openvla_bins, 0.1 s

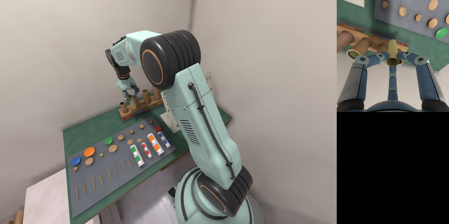R -232 -92 687, -6 58 81, -94 25 -24, 23, tips 0 -20 146, 16 9 146, -18 10 146. Base. Camera 700, 0 -63 -77

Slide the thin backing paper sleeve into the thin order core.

112 120 130 128 126 126 15 128 128 128 128 128 128 128 128 128 128 128 128
